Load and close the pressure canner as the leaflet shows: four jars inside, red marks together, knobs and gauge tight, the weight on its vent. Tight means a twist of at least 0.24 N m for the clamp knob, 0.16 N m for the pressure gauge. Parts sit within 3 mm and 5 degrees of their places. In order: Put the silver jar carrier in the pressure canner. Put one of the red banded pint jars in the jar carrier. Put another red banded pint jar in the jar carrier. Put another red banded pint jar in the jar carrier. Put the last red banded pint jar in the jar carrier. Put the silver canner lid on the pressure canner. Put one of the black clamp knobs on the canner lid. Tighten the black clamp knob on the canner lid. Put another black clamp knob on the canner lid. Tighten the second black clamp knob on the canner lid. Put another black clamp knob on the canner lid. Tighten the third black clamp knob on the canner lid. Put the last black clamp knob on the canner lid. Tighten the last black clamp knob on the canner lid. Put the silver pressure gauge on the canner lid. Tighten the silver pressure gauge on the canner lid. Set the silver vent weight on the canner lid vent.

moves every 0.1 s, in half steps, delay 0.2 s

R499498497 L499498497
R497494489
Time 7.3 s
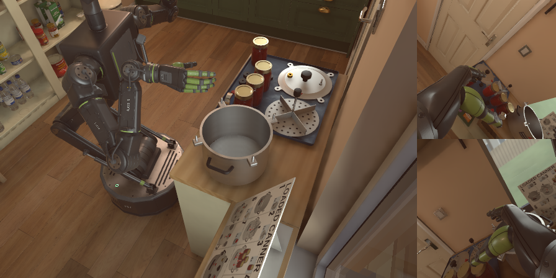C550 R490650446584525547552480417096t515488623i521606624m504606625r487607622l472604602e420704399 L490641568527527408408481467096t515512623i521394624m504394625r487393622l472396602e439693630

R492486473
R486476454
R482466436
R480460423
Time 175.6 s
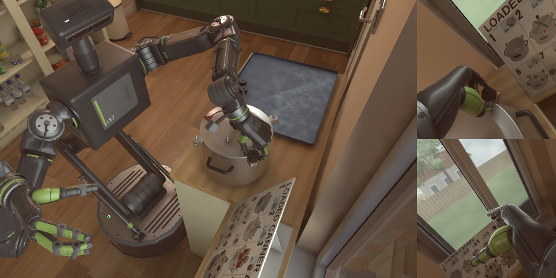C550 R442625311596525514520480404096t515488623i521606624m504606625r487607622l472604602e361689326 L523680380501600503418499558017t515475624i515430625m506457566r491460559l479460553e508633470

L497500501500594500500t501494499i501506499r500499499
L497500501500594500500l500499499e511542501
L497500501500596500500t501491498i501508498m500499499r500498499e508554477
L499500502500598500500t501489498i502510498l500499500e503564445
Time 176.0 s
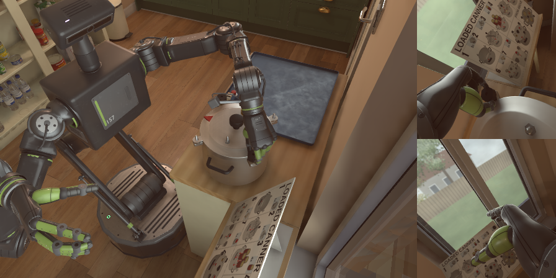C550 R442625311596525514520480404096t515488623i521606624m504606625r487607622l472604602e361689326 L523680380501600502478498597018t515476624i515430625m506456564r490458557l479459551e513643479

L499500502499598502500t501486497i502512498
L498502504499590502500t500484496i502513497
L496502503500584500500t500483495i502514496
L496500503502560501500
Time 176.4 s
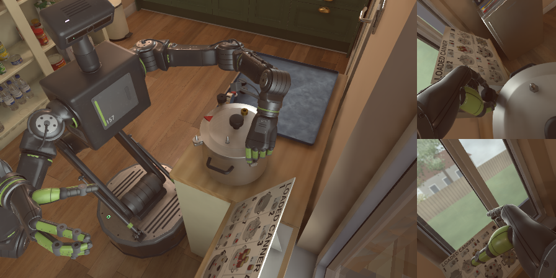C550 R442625311596525514519480404096t515488623i521606624m504606625r487607622l472604602e361689326 L523680380500600500547500588018t516476624i515431625m506455563r490457556l478458551e513654469

L496500503503526499500t499483496
Lt499483496
hold
Lt500484496i501511497
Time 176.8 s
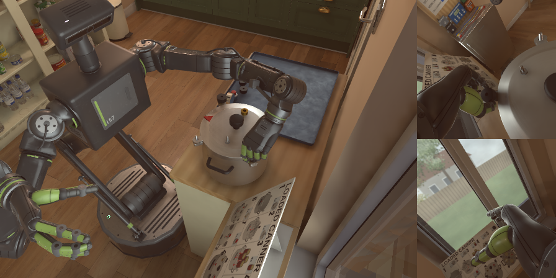C550 R442625311596525514519481404096t515488623i521606624m504606625r487607622l472604602e361689326 L523680380500600500574500567018t516477624i516432625m506455563r490457556l478458551e508653456

L499498502t500493499i500505499
L499498502500498500500t500501500i500499500
L499496502498480499500t500503500i500498500
L501496503499454497500t500504500i500496500
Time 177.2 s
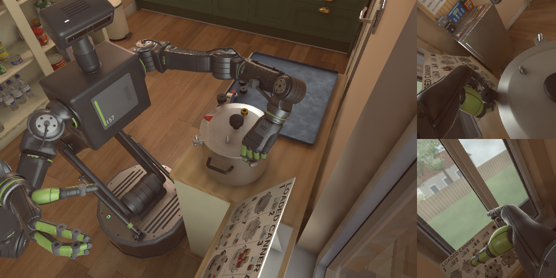C550 R442625311596525514519480404096t515488623i521606624m504606625r487607622l472604602e361689326 L523680380500600500574499567019t515477624i515432625m506455563r490457556l478458551e508653456

L501496503500430500500i500496500e526502578
L500498504500410500500t501501500
L500496504498404499500m500501503r500501502l500501501
L499496502498402499500t500501500i500498501m500501507r500500504l500500503
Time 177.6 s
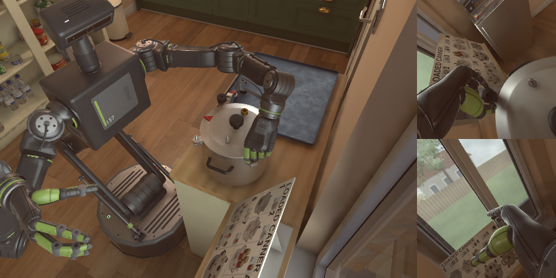C550 R442625311596525514520480404096t515488623i521606624m504606625r487607622l472604602e361689326 L523680379501600501542499591025t515481624i515428625m506455563r490457556l478458551e512654466

L499496502497404501500i500498501m500502508r500501504l500501504
L499496502497404501500m500501507
L501498503499402502500i500499500r500503504l501503504e489456487
L499498502500398500500m500499503r500502504l501502503
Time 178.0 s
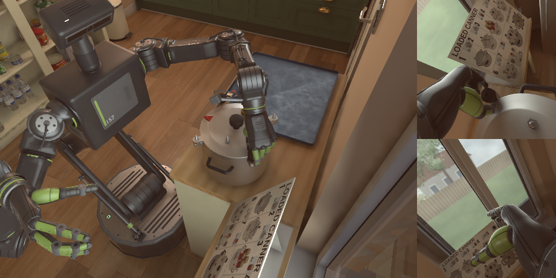C550 R442625311596525514519480404096t515488623i521606624m504606625r487607622l472604602e361689326 L523680380501600501471499596026t516482624i515425625m506457570r490458560l478459554e514649478

L499496502500392500500r500501505l501501503
L499498502500390500500m500500501r500500502
L499498502500390500500r500500502l500500502e462472411
L499498502503388499500l500500501
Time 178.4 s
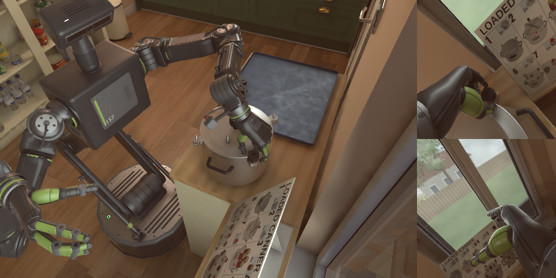C550 R442625311596525514519480404096t515488623i521606624m504606625r487607622l472604602e361689326 L523680380500600501413500549027t516482624i515424625m506456574r490460565l479461558e511641471

L498498504503388499500e444486397
L497500505502392501500e434480400
L497498505502398501500
L497496505500428500500
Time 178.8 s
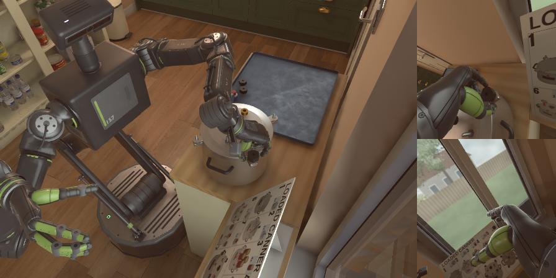C550 R442625311596525514519480404096t515488623i521606624m504606625r487607622l472604602e361689326 L523680380500600502405501469027t515482624i515424625m506457574r490460566l479461560e502636452

L495500504502468501500
hold
hold
L500500504500502500500t500498500i500502500
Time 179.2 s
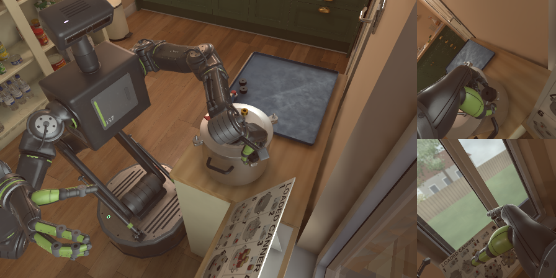C550 R442625311596525514519481404096t515488623i521606624m504606625r487607622l472604602e361689326 L523680380499600502427501432027t515482624i515424625m506457574r490460566l479461560e492637438

L501502503t500488500i500512500
L501502503500502500500
L500500504500506500500t500489500i500508500
L498498504498528499500t500498499i501505498r500500499e513476527
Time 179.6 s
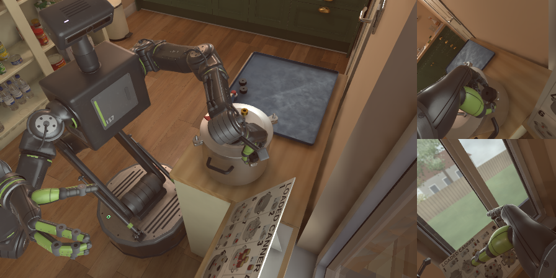C550 R442625311596525514519480404096t515488623i521606624m504606625r487607622l472604602e361689326 L523680380499600503426501432019t515477624i515430626m506457574r490460566l479461560e492637438

L499498502497554501500t500492497i501512496m500500498r500500498l500499498
L501498503499580502500t501486495i503519494m500500497r500500497l501500497e536468572
L499496502499600502500t501485496m500500497r500500497l501499497
L497496501500608500500t500484496m500500497r500500497l501499497
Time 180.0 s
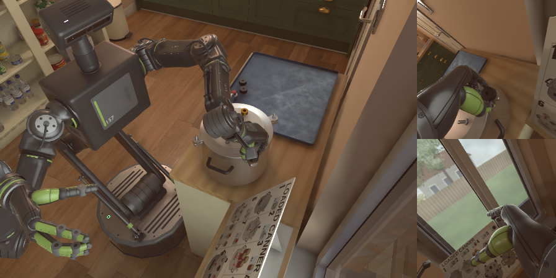C550 R441625311596525514520480404096t515488623i521606624m504606625r487607622l472604602e361689326 L523681380500600502414501449017t516476624i515430625m506457574r490460565l478461559e495634444

L497496501498610499500m500500497r500500497
L497496501499612502500m500500497r500500497l500500498
L497496501499610502500i502518495m500500497r500500497l500500498
L497498501499604502500
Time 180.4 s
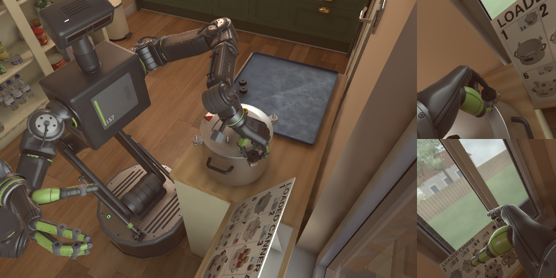C550 R442625311596525514520480404096t515488623i521606624m504606625r487607622l472604602e361689326 L523681380501600503406500534016t515475624i515431625m506457569r490460561l479460555e505632464

L497498501499598502500t502484496m500500497r500499497l500499498
L499498502499594502500e515540526
L499498502499594502500
L497498501500594500500m500499498r500499499l500499499
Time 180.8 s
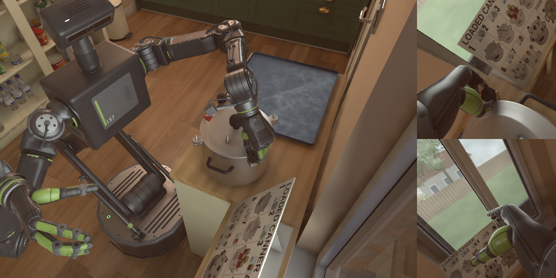C550 R442625311596525514520480404096t515488623i521606624m504606625r487607622l472604602e361689326 L523681380501600502457498590017t515475624i514431625m506457565r490460558l479459553e512641477

L496498503500596500500e504554454
L496498503499598502500
L496500503499592502500m500499499r499499499
L496500503500586500500
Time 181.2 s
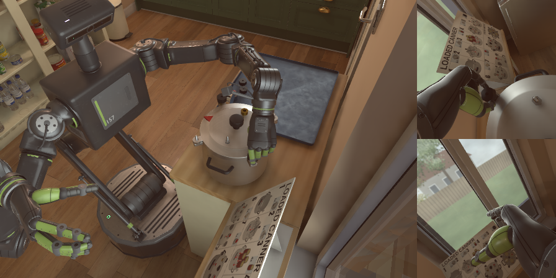C550 R442625311596525514519480404096t515488623i521606624m504606625r487607622l472604602e361689326 L523680380501600501526499597017t515476624i515431625m506456563r490459557l478458551e514651474

L496498503500568500500
L496498503500536500500
hold
hold
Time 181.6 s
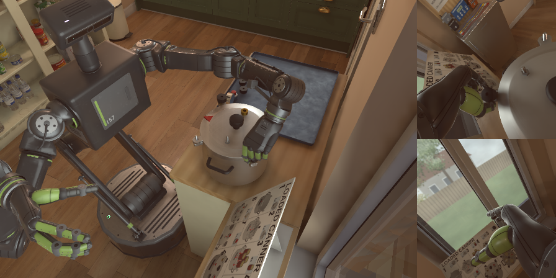C550 R442625311596525514519480404096t515488623i521606624m504606625r487607622l472604602e361689326 L523680379500600500571500571018t516476624i515432625m506455563r490458556l478458551e509653458

hold
Lt500490498i501509498
L498496504501496498500t500499500i500501500
L498496504501472498500t500502500i500498500
L498496504501444498500t500503500i500496500e526502569
